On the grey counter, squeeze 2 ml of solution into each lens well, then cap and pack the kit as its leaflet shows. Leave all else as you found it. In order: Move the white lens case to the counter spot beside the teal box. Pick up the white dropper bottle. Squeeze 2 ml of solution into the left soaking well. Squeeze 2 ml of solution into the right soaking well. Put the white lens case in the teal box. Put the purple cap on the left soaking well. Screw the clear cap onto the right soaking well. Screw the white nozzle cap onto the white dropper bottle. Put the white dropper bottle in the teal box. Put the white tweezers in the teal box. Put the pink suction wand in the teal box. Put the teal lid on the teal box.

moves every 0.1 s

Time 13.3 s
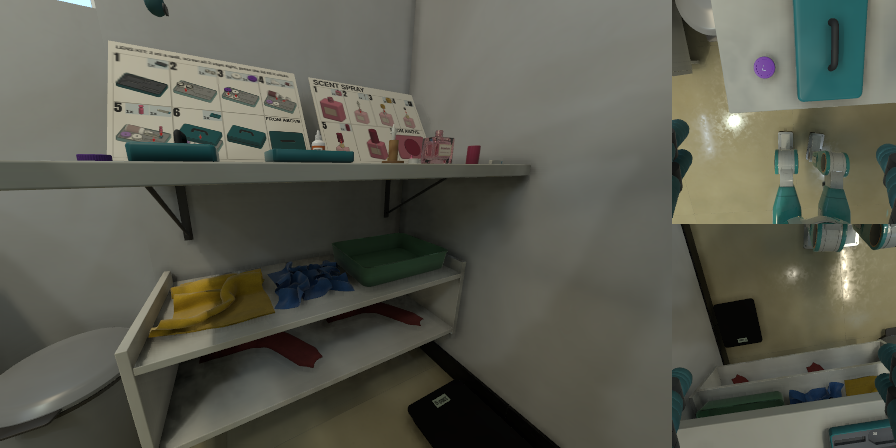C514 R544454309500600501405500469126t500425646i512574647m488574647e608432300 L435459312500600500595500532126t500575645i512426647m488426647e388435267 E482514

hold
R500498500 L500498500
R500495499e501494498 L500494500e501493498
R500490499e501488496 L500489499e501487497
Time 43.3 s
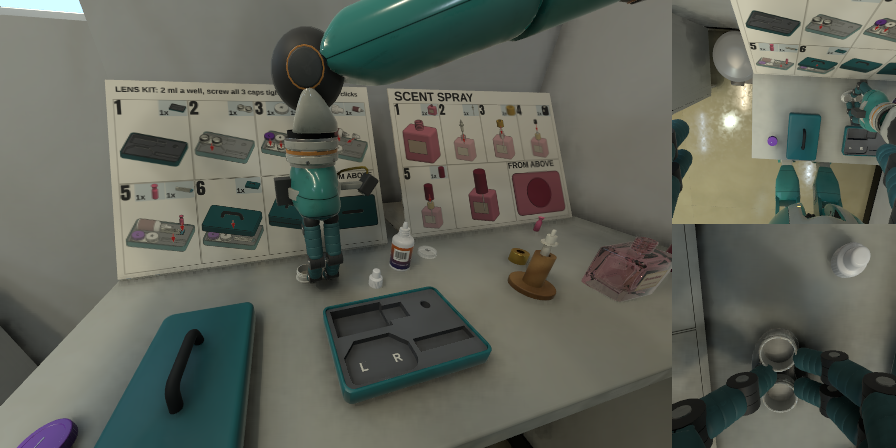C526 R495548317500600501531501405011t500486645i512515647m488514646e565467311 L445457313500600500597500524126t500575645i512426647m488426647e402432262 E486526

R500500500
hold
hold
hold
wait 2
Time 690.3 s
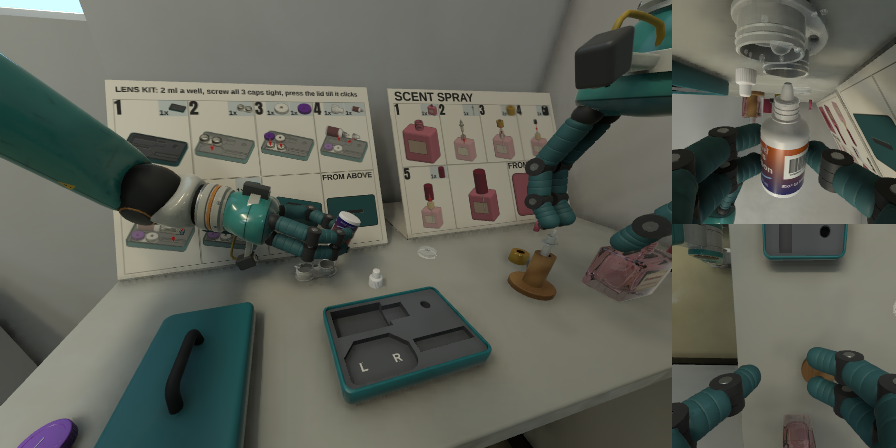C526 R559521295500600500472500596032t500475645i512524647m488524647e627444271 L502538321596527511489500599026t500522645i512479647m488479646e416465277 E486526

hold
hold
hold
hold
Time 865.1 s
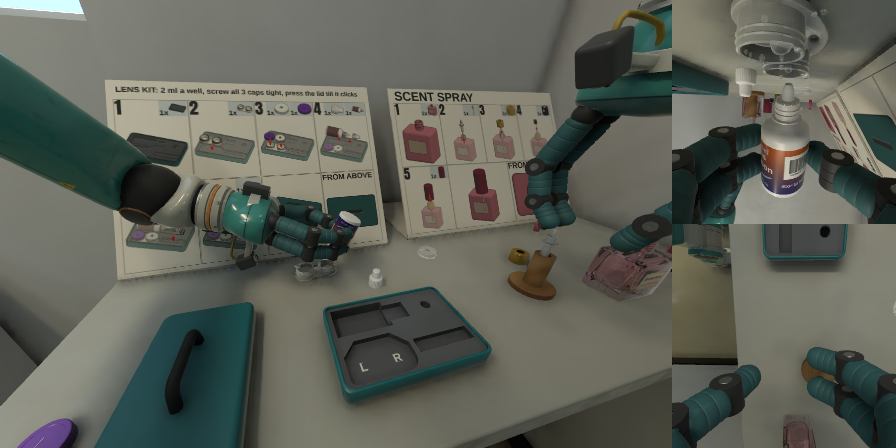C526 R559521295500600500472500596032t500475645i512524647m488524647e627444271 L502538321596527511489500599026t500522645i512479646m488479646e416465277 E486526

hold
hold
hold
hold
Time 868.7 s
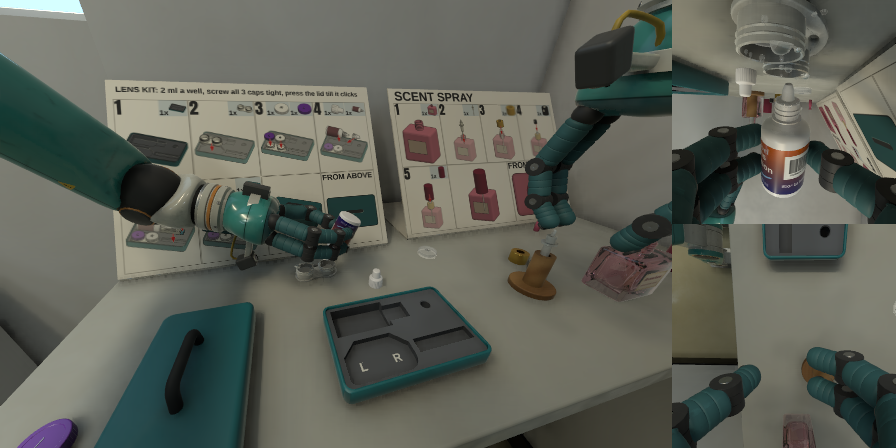C526 R559521295500600500472500596032t500475645i512524647m488524647e627444271 L502538321596527511489500599026t500522645i512479646m488479646e416465277 E486526

hold
hold
hold
hold
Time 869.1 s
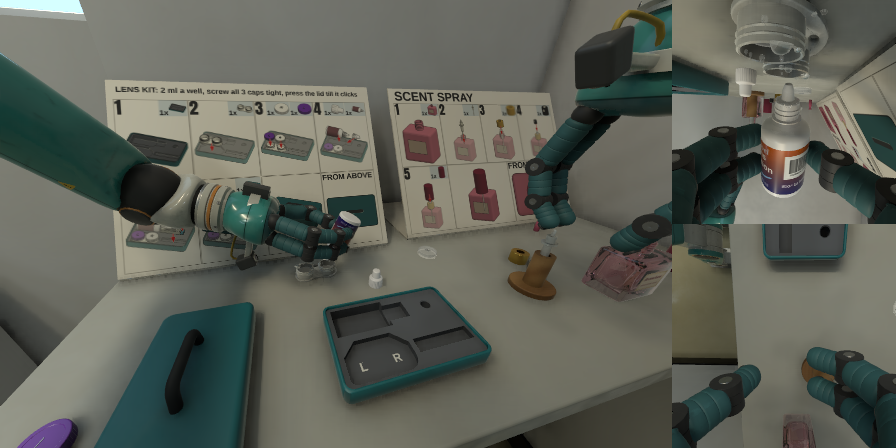C526 R559521295500600500472500596032t500475645i512524647m488524647e627444271 L502538321596527511489500599026t500522645i512479646m488479646e416465277 E486526

hold
hold
hold
hold
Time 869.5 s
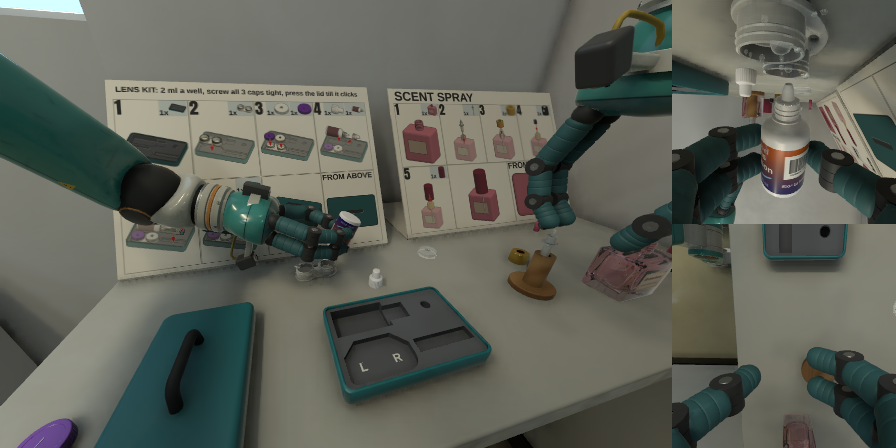C526 R559521295500600500472500596032t500475645i512524647m488524647e627444271 L502538321596527511489500599026t500522645i512479646m488479646e416465277 E486526

hold
hold
hold
hold
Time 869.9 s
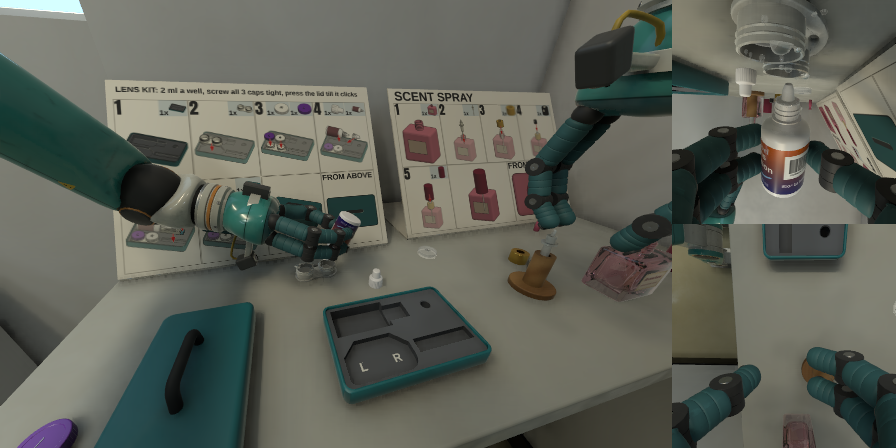C526 R559521295500600500472500596032t500475645i512524647m488524647e627444271 L502538321596527511489500599026t500522645i512479646m488479646e416465277 E486526

hold
hold
hold
hold
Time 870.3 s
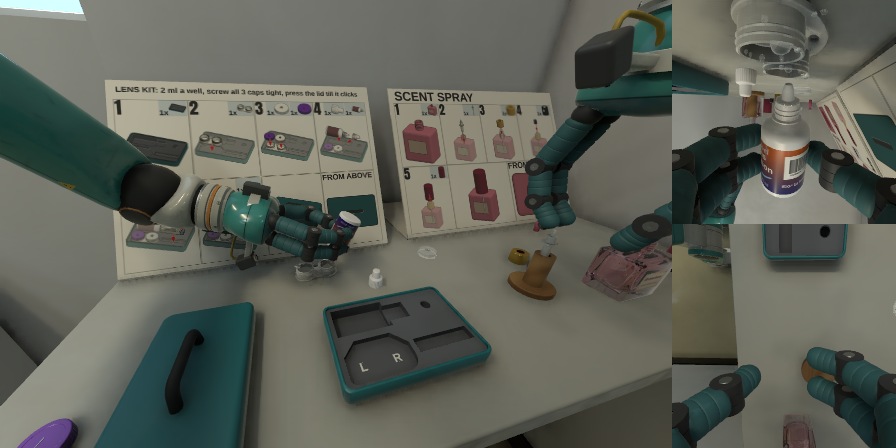C526 R559521295500600500472500596032t500475645i512524647m488524647e627444271 L502538321596527511489500599026t500522645i512479646m488479646e416465277 E486526

hold
hold
hold
hold
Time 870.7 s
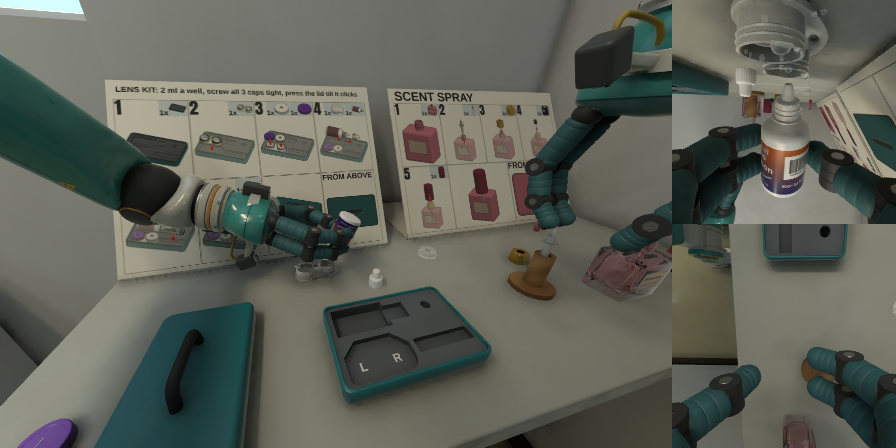C526 R559521295500600500472500596032t500475645i512524647m488524647e627444271 L502538321596527511489500599026t500522645i512479646m488479646e416465277 E486526

hold
hold
hold
hold
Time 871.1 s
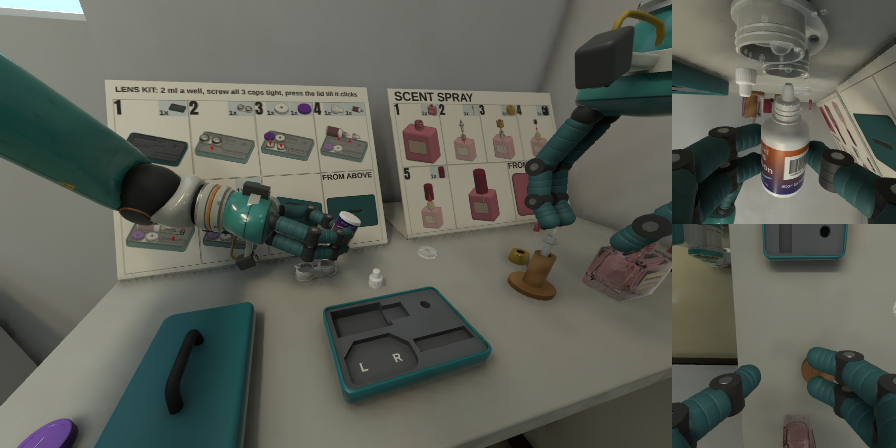C526 R559521295500600500472500596032t500475645i512524647m488524647e627444271 L502538321596527511489500599026t500522645i512479646m488479646e416465277 E486526

hold
hold
hold
hold
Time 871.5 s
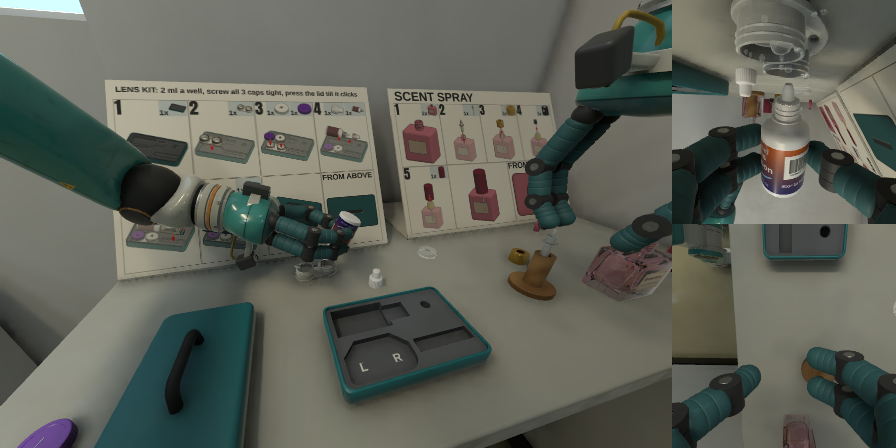C526 R559521295500600500472500596032t500475645i512524647m488524647e627444271 L502538321596527511489500599026t500522645i512479646m488479646e416465277 E486526

hold
hold
hold
hold
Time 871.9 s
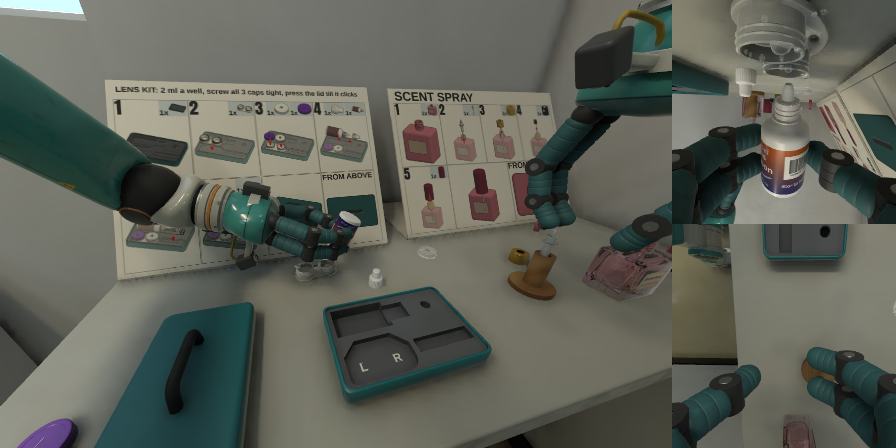C526 R559521295500600500472500596032t500475645i512524647m488524647e627444271 L502538321596527511489500599026t500522645i512479646m488479646e416465277 E486526

hold
hold
hold
hold
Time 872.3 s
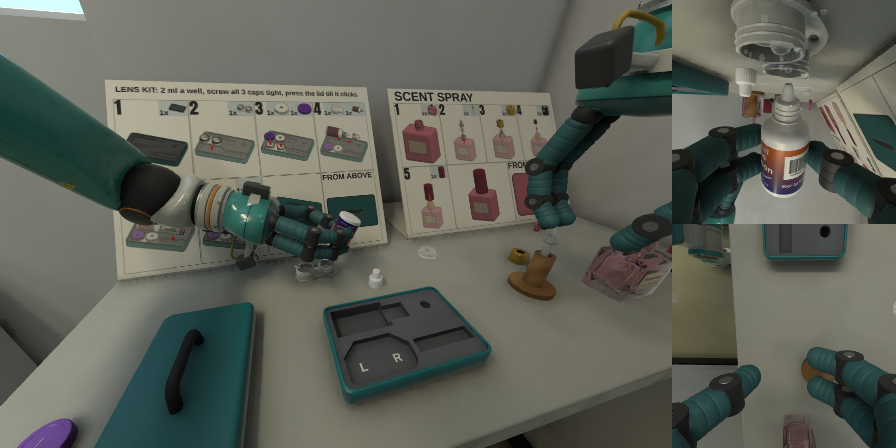C526 R559521295500600500472500596032t500475645i512524647m488524647e627444271 L502538321596527511489500599026t500522645i512479646m488479646e416465277 E486526

hold
hold
hold
hold
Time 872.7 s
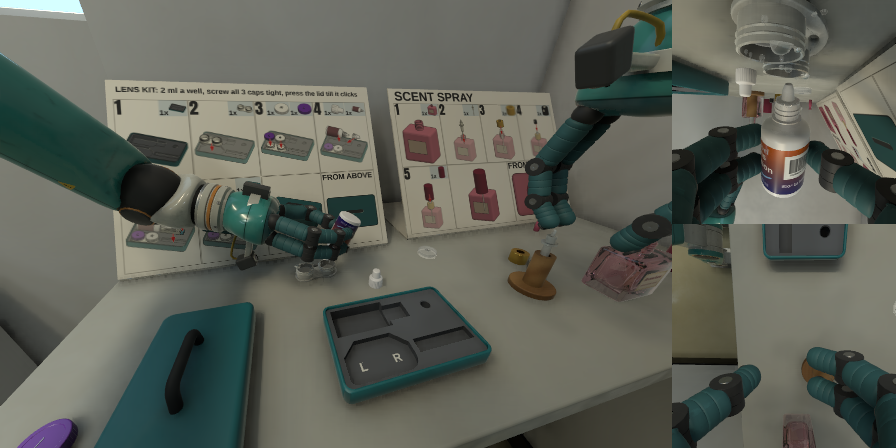C526 R559521295500600500472500596032t500475645i512524647m488524647e627444271 L502538321596527511489500599026t500522645i512479646m488479646e416465277 E486526

hold
hold
hold
hold
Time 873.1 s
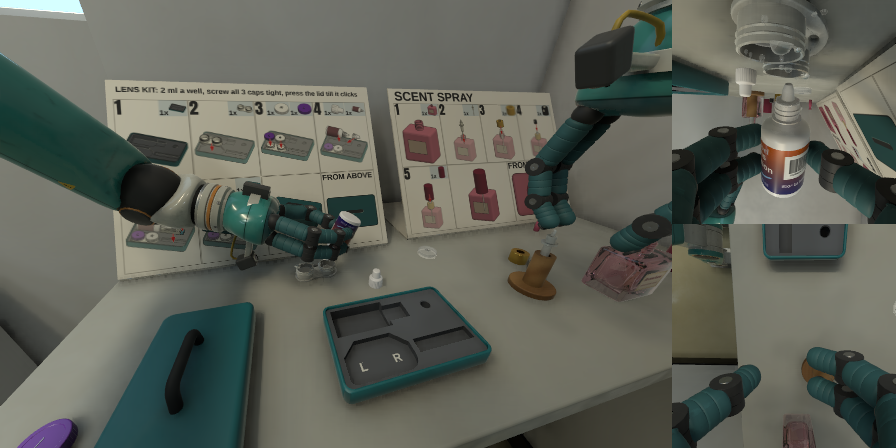C526 R559521295500600500472500596032t500475645i512524647m488524647e627444271 L502538321596527511489500599026t500522645i512479646m488479646e416465277 E486526

hold
hold
hold
hold
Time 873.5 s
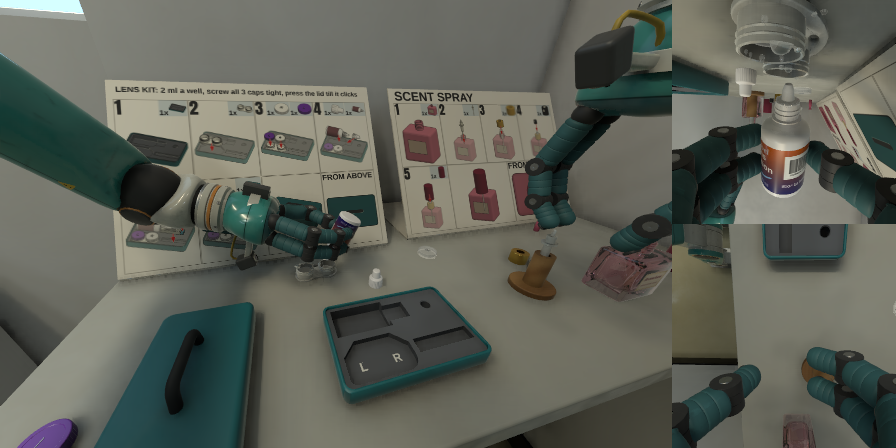C526 R559521295500600500472500596032t500475645i512524647m488524647e627444271 L502538321596527511489500599026t500522645i512479646m488479646e416465277 E486526

hold
hold
hold
hold
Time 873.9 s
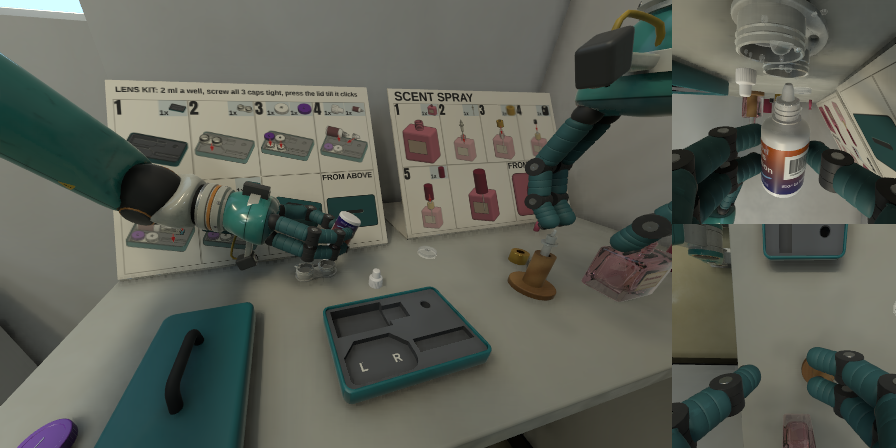C526 R559521295500600500472500596032t500475645i512524647m488524647e627444271 L502538321596527511489500599026t500522645i512479646m488479646e416465277 E486526

hold
hold
hold
hold
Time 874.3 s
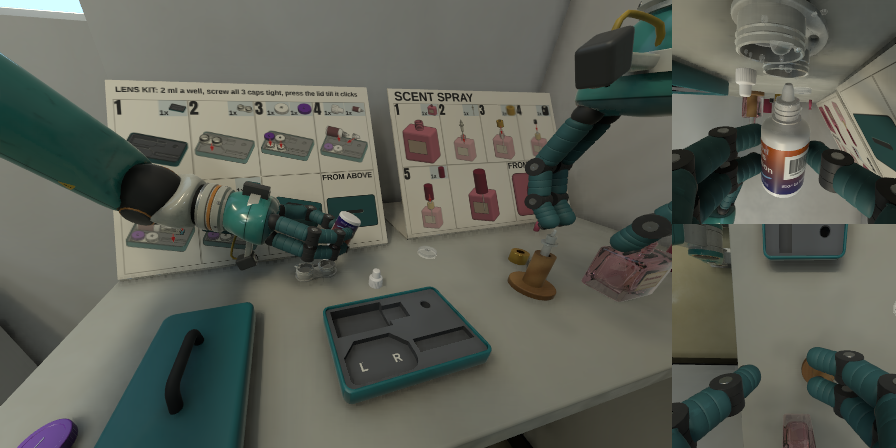C526 R559521295500600500472500596032t500475645i512524647m488524647e627444271 L502538321596527511489500599026t500522645i512479646m488479646e416465277 E486526

hold
hold
hold
hold
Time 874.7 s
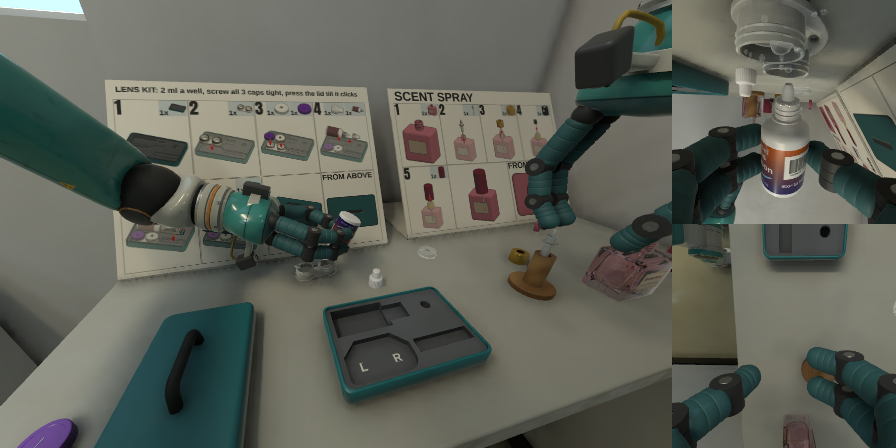C526 R559521295500600500472500596032t500475645i512524647m488524647e627444271 L502538321596527511489500599026t500522645i512479646m488479646e416465277 E486526

hold
hold
hold
hold
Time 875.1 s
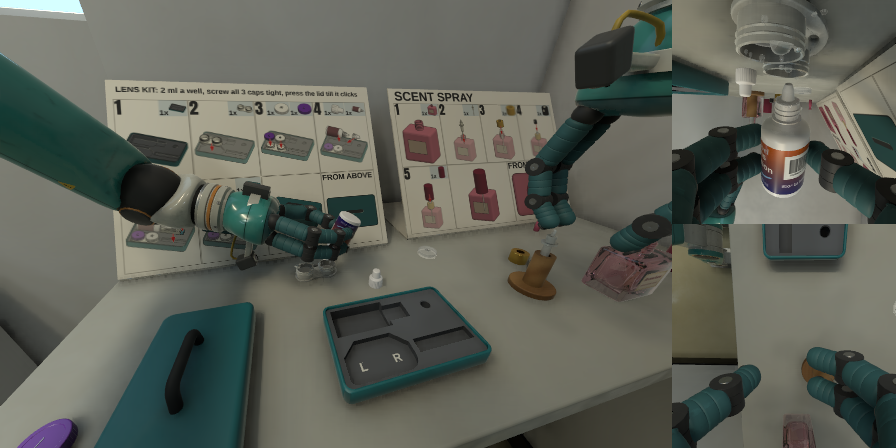C526 R559521295500600500472500596032t500475645i512524647m488524647e627444271 L502538321596527511489500599026t500522645i512479646m488479646e416465277 E486526

hold
hold
hold
hold
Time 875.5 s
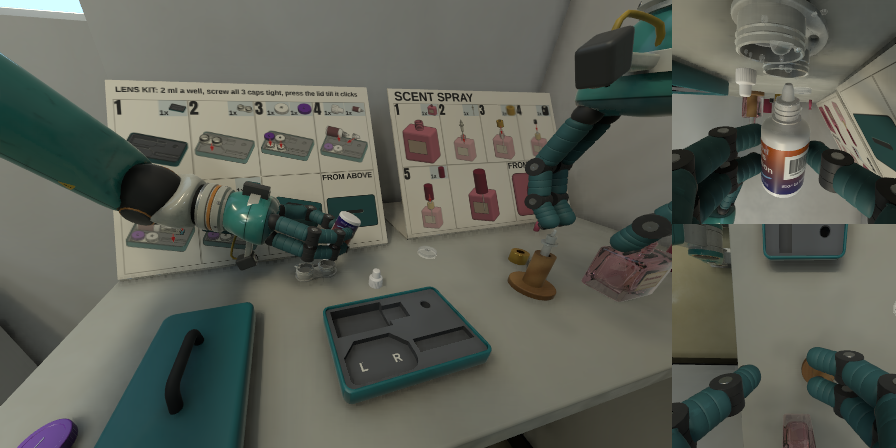C526 R559521295500600500472500596032t500475645i512524647m488524647e627444271 L502538321596527511489500599026t500522645i512479646m488479646e416465277 E486526

hold
hold
hold
hold
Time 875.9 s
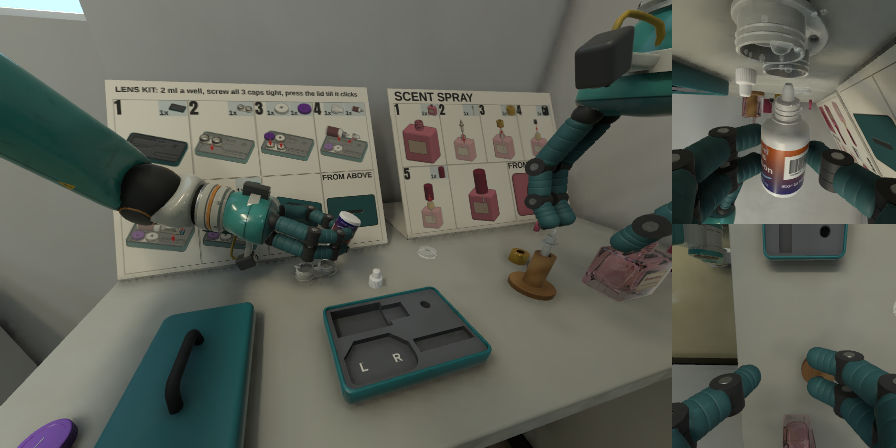C526 R559521295500600500472500596032t500475645i512524647m488524647e627444271 L502538321596527511489500599026t500522645i512479646m488479646e416465277 E486526

hold
hold
hold
hold
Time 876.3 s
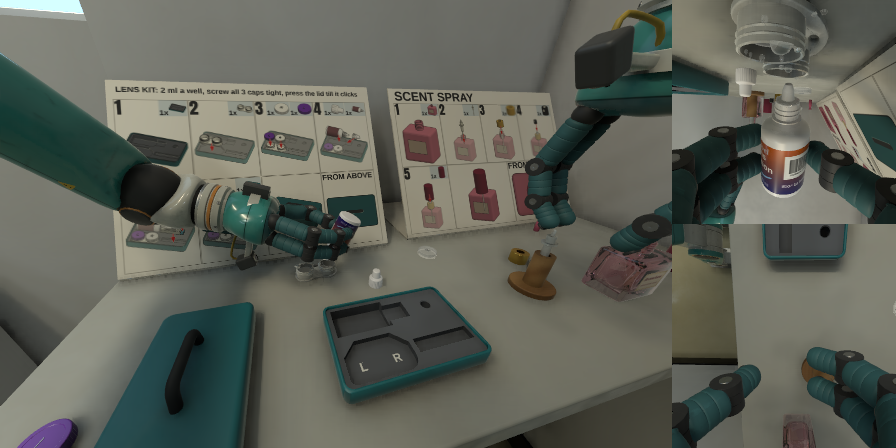C526 R559521295500600500472500596032t500475645i512524647m488524647e627444271 L502538321596527511489500599026t500522645i512479646m488479646e416465277 E486526

hold
hold
hold
hold
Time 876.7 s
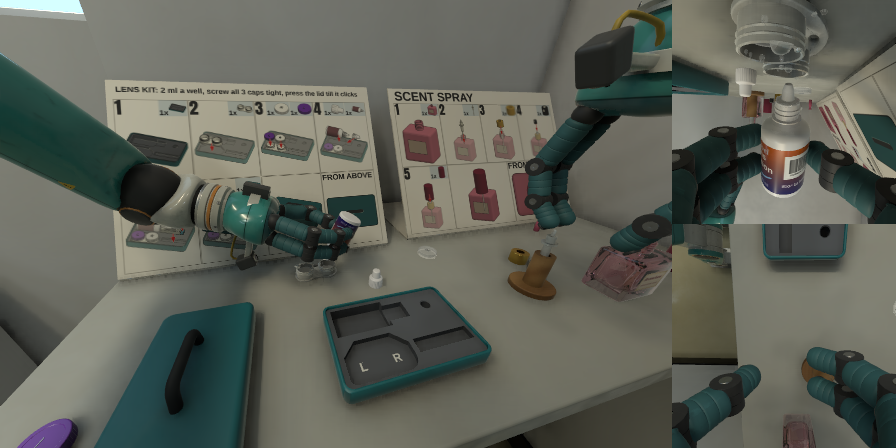C526 R559521295500600500472500596032t500475645i512524647m488524647e627444271 L502538321596527511489500599026t500522645i512479646m488479646e416465277 E486526

hold
hold
hold
hold
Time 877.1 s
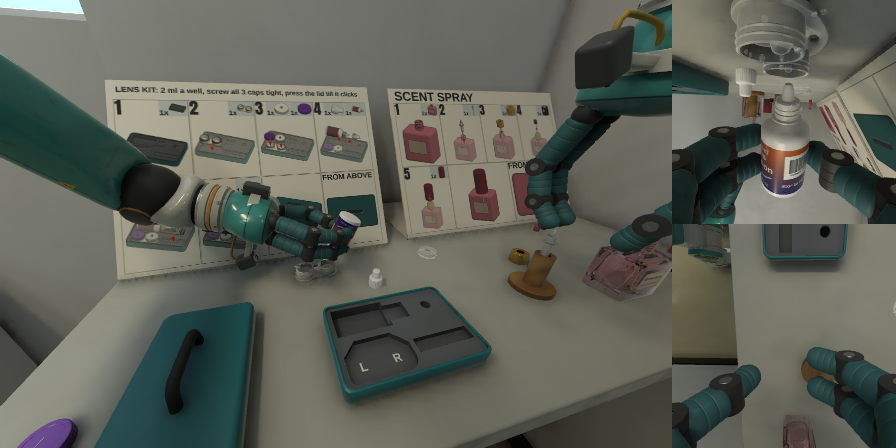C526 R559521295500600500472500596032t500475645i512524647m488524647e627444271 L502538321596527511489500599026t500522645i512479646m488479646e416465277 E486526

hold
hold
hold
hold
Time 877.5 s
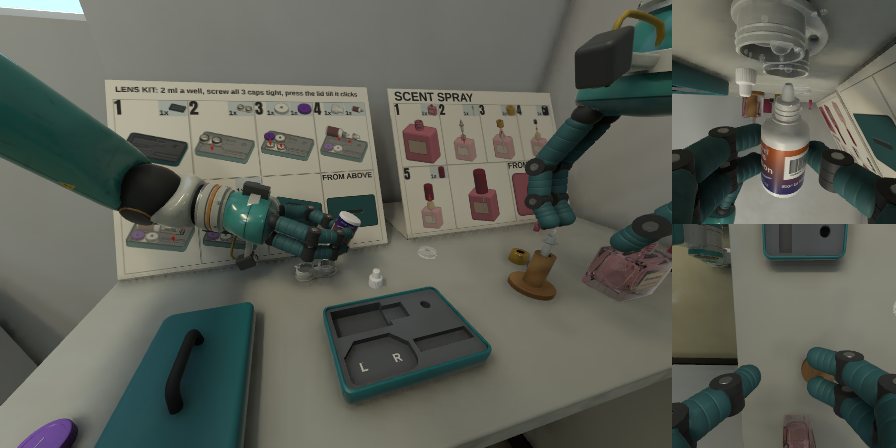C526 R559521295500600500472500596032t500475645i512524647m488524647e627444271 L502538321596527511489500599026t500522645i512479646m488479646e416465277 E486526

hold
hold
hold
hold
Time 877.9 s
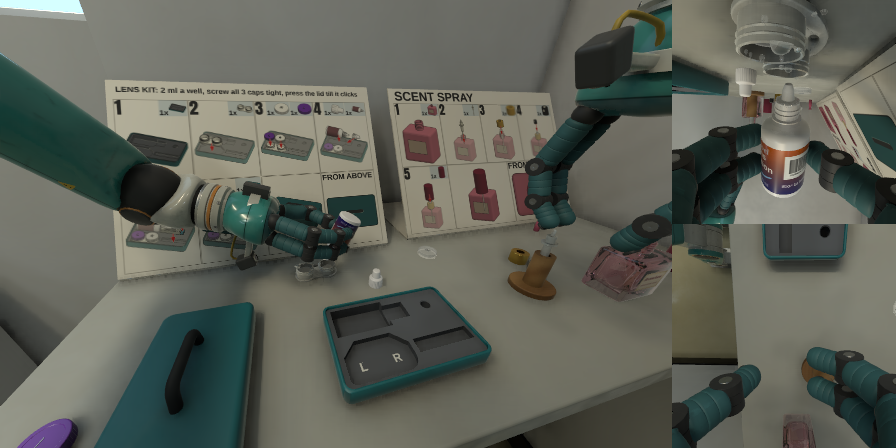C526 R559521295500600500472500596032t500475645i512524647m488524647e627444271 L502538321596527511489500599026t500522645i512479646m488479646e416465277 E486526

hold
hold
hold
hold
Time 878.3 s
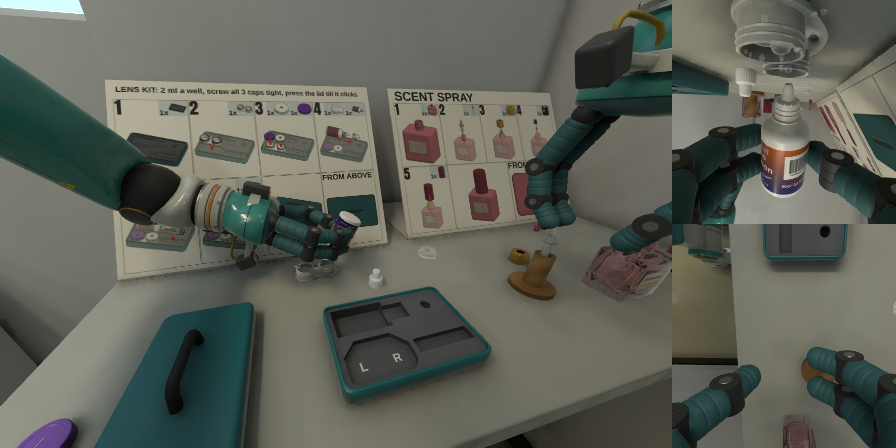C526 R559521295500600500472500596032t500475645i512524647m488524647e627444271 L502538321596527511489500599026t500522645i512479646m488479646e416465277 E486526

hold
hold
hold
hold
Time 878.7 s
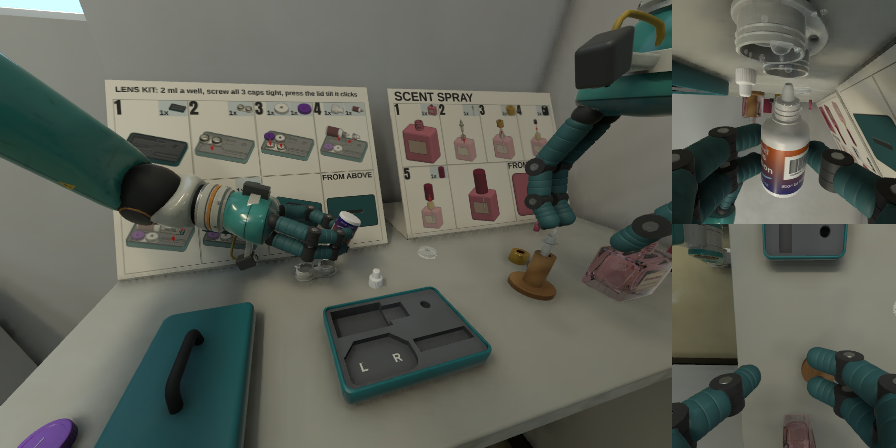C526 R559521295500600500472500596032t500475645i512524647m488524647e627444271 L502538321596527511489500599026t500522645i512479646m488479646e416465277 E486526

hold
hold
hold
hold
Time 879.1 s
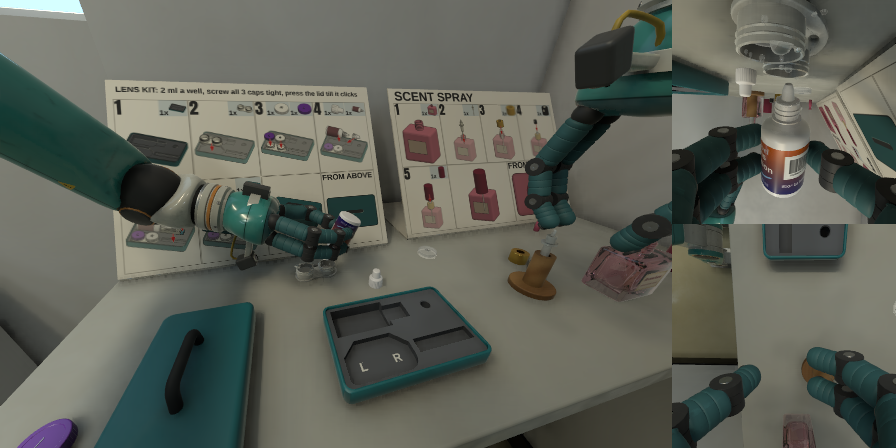C526 R559521295500600500472500596032t500475645i512524647m488524647e627444271 L502538321596527511489500599026t500522645i512479646m488479646e416465277 E486526

hold
hold
hold
hold
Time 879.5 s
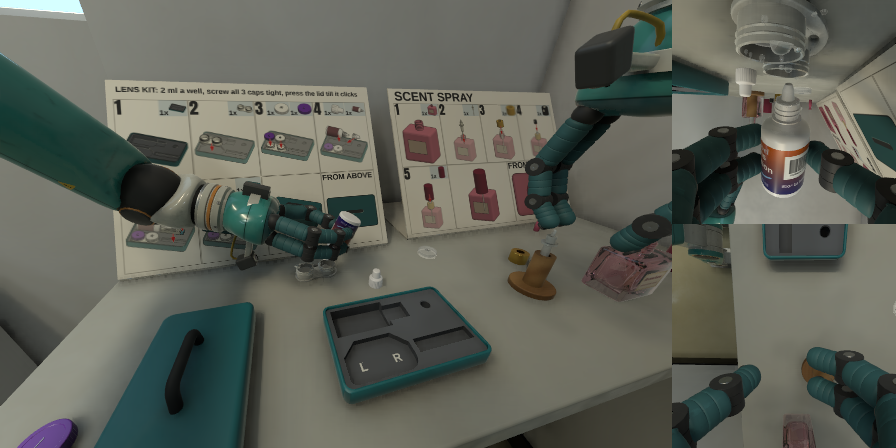C526 R559521295500600500472500596032t500475645i512524647m488524647e627444271 L502538321596527511489500599026t500522645i512479646m488479646e416465277 E486526

hold
hold
hold
hold
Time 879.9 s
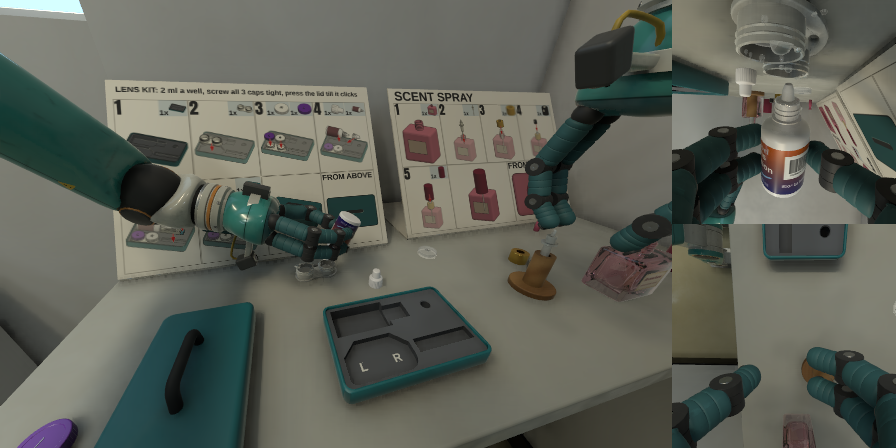C526 R559521295500600500472500596032t500475645i512524647m488524647e627444271 L502538321596527511489500599026t500522645i512479646m488479646e416465277 E486526

hold
hold
hold
hold
